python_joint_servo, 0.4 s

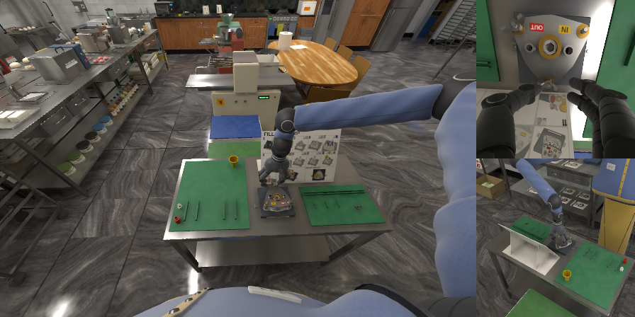R joints 92 41 -112 118 -71 -8 75, 629 -195 103, 0 0 -100, -1 100 0, 47, tips 0 -36 177, 15 34 178, -15 33 178. Torso joints 876. Base. Camera 137 -9 811, 68 -2 -73, -3 -100 0
arm.servo_j([1.609, 0.722, -1.948, 2.060, -1.244, -0.140, 1.302])
arm.gripper.move(0.047)
arm.move_thumb(0.000, -0.036, 0.177)
arm.move_index(0.015, 0.034, 0.178)
arm.move_middle(-0.015, 0.033, 0.178)
torso.move(0.876)
base.move(0.000, 0.000, 0.000)

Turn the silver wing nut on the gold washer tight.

arm.servo_j([1.600, 0.717, -1.943, 2.110, -1.252, -0.162, 1.357])
arm.gripper.move(0.045)
arm.move_thumb(0.000, -0.034, 0.177)
